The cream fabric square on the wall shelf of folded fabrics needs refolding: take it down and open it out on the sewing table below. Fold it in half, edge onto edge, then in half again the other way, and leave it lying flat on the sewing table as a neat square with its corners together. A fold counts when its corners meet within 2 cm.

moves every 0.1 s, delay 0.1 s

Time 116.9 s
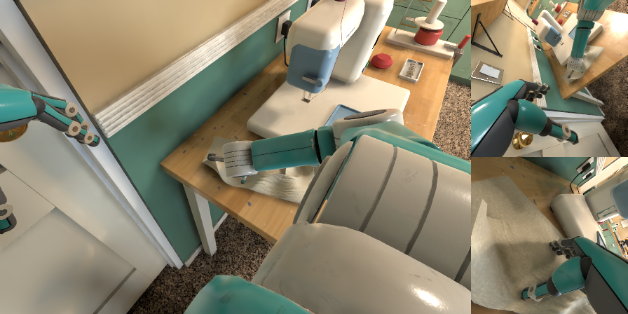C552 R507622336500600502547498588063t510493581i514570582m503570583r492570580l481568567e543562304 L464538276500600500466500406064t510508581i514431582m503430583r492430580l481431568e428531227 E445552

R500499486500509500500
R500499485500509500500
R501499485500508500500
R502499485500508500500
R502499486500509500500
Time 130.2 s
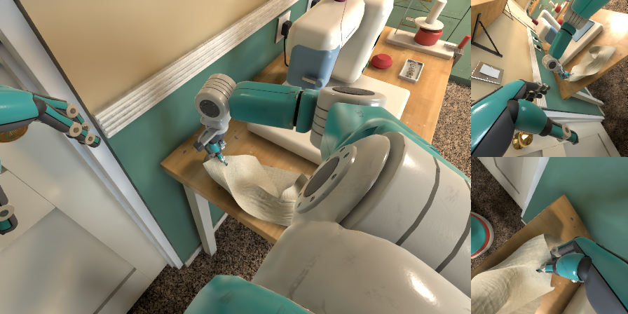C552 R491607331542584466435554553000t509524584i517531582m503532585r494527540l486527536e535557310 L465538276500600500466500406064t510508581i514431582m503430583r492430580l481431568e428531227 E445552

R488505489501482501500
R489506489501483501500
R489507489500486501500
R490509489500488500500
R491510489500490500500
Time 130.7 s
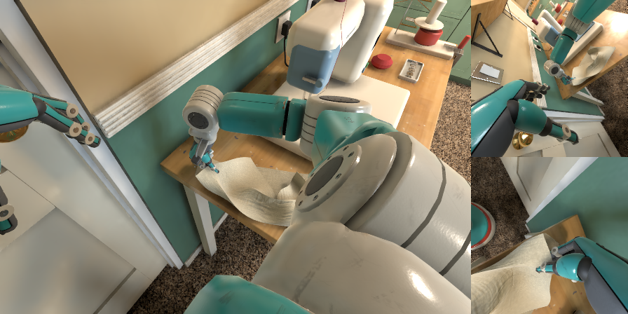C552 R485610326548585480421552533000t509524584i517531582m503532585r494527540l486527536e532561310 L465538276500600500466500406064t510508581i514431582m503430583r492430580l481431568e428531227 E445552

R491510489500491500500
R492510490500492500500
R493510491500494500500
R496506494500496500500
hold
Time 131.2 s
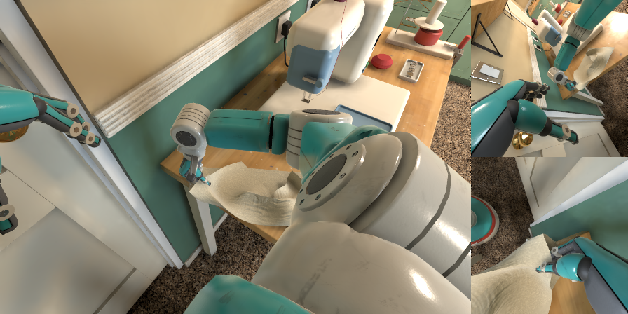C552 R481616322551585487417553520000t509524584i517531582m503532585r494527540l486527536e527565308 L465538276500600500466500406064t510508581i514431582m503430583r492430580l481431568e428531227 E445552

hold
hold
R505501504500507499500
R509502510500513498500
R511503513500515498500
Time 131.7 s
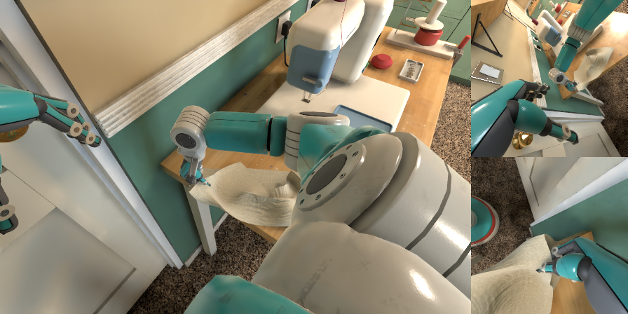C552 R481617322551585486418553522000t509524584i517531582m503532585r494527540l486527536e527565308 L465538276500600500466500406064t510508581i514431582m503430583r492430580l481431568e428531227 E445552

R511503513499515498500
R512503511499515498500
R513503509499516498500
R513503508499516498500
R512502507499514498500
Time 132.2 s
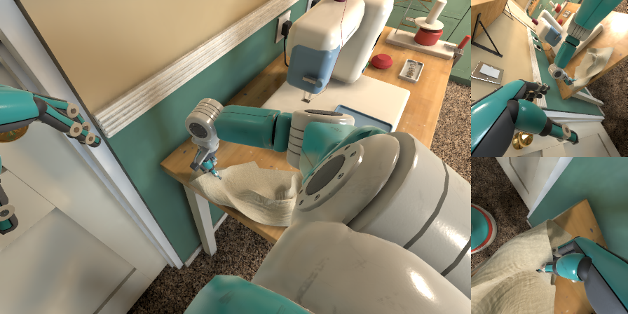C552 R487619329548582469431557544000t509524584i517531582m503532585r494527540l486527536e528564308 L465538276500600500466500406064t510508581i514431582m503430583r492430580l481431568e428531227 E445552

R508501504500509499500
hold
R501499499
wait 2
R499497499t501505498i499501500m501498498l500500501
R498496500t501494499i500512501m502511499r500499502l500499502
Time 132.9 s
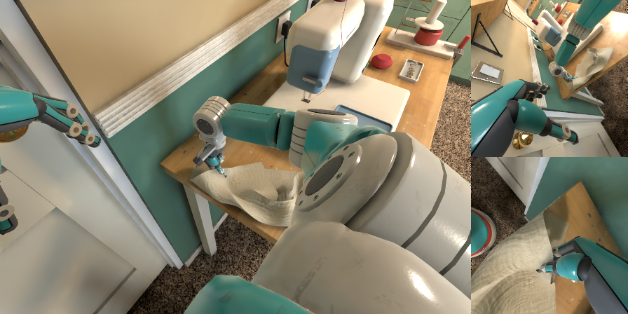C552 R490620331545581463437558551000t509524584i517531582m503532585r494527540l486527536e529564308 L465538276500600500466500406064t510508581i514431582m503430583r492430580l481431568e428531227 E445552

R497496501t501486499i500520501m501520499
R496495502t500484499i499517500m500519499r500499503l500499502
R495495503i499512499m500511499r500500501l500500501
R493495503i499505499r500500501
R492496504
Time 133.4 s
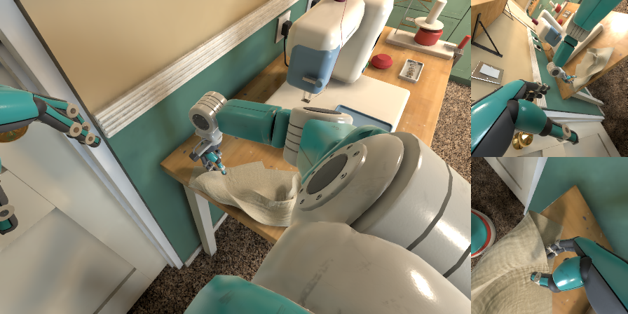C552 R488618333545581463437558551030t510511582i516550583m504552583r494526543l486525539e527564308 L465538276500600500466500406064t510508581i514431582m503430583r492430580l481431568e428531227 E445552

R491495506
R490493507
R491489507501501500500
R497482505503506503500
R505476504505512505500
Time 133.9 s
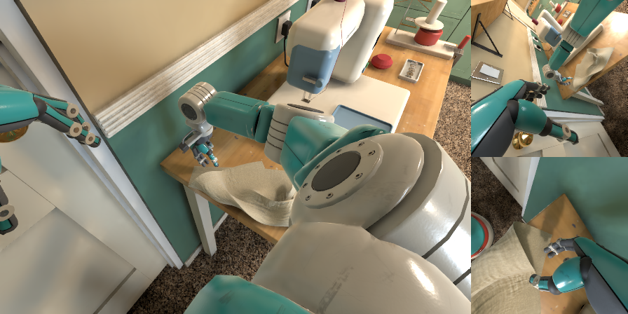C552 R483615337545581463437558551034t510509582i516553583m504553583r494526543l486526539e520563309 L465538276500600500466500406064t510508581i514431582m503430583r492430580l481431568e428531227 E445552

R514479502506515506500
R519487500506517505500
R523494498505517504500
R524498497505516503500
R525500497505516503500e526483499
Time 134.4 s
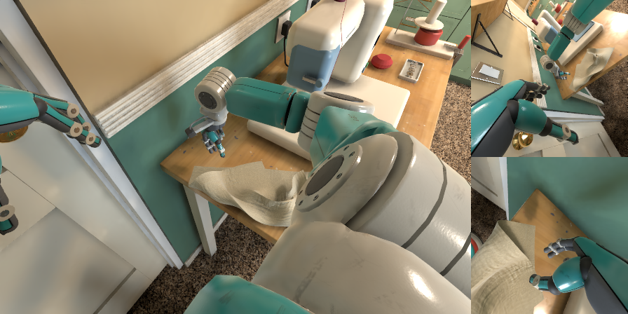C552 R489607338528588462449547572034t510509582i516553583m504553583r494526543l486526539e534559310 L465538276500600500466500406064t510508581i514431582m503430583r492430580l481431568e428531227 E445552

R526501497505517503500
R526501496505517502500
R525502496505517502500
R524506496505515502500
R523511495504514501500
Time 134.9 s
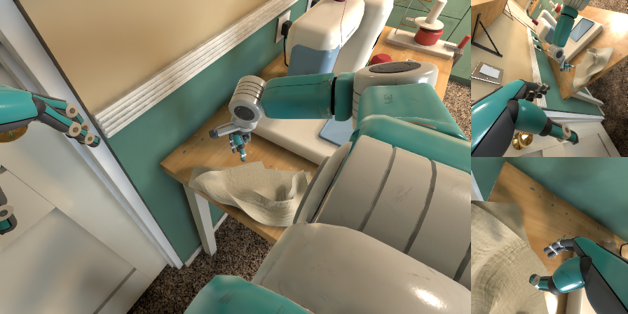C552 R502608337512593464471538588034t510509582i516553583m504553583r494526543l486526539e546547309 L465538276500600500466500406064t510508581i514431582m503430583r492430580l481431568e428531227 E445552

R522513494504514501500
R520512494503513501500
R513507496502508500500
R506502497501504500500
hold
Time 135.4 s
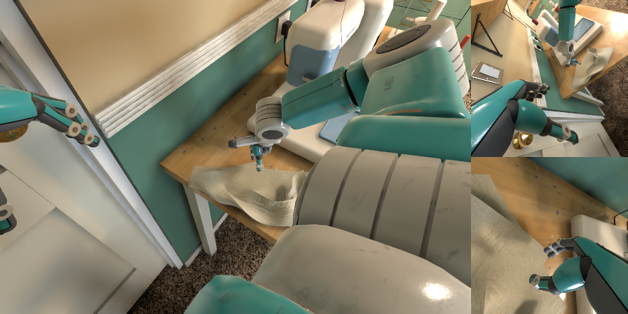C552 R511614336503595468490532594034t510509582i516553583m504553583r494526543l486526539e548539310 L464538276500600500466500406064t510508581i514431582m503430583r492430580l481431568e427531227 E445552

R501499498500500500500
hold
hold
R501502498
R501507498
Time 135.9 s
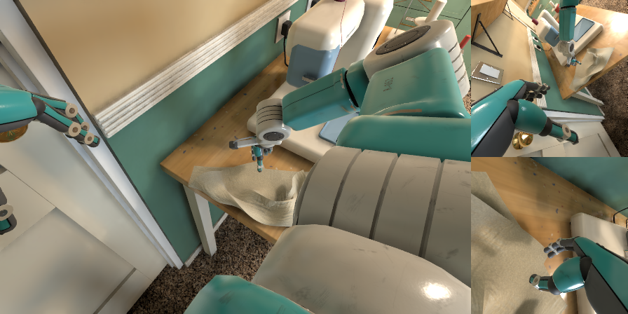C552 R511615336503595468492532594034t510509582i516553583m504553583r494526543l486526539e548539310 L464538276500600500466500406064t510508581i514431582m503430583r492430580l481431568e428531227 E445552

R500510498
R501510498
R501510498
R500509498
R500506498
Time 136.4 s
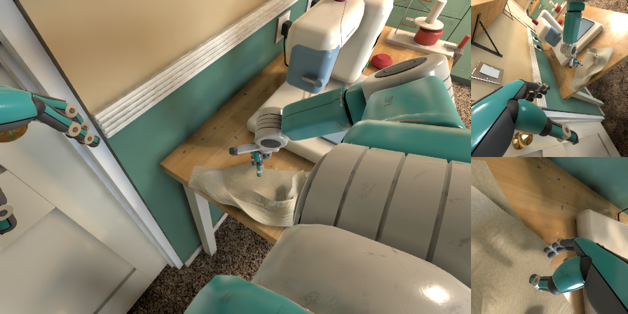C552 R511620336503595468492532594034t510509582i516553583m504553583r494526543l486526539e549547308 L464538276500600500466500406064t510508581i514431582m503430583r492430580l481431568e427531227 E445552

R500501499
R500500500
R499500502
R498500504
R498500505m500502501
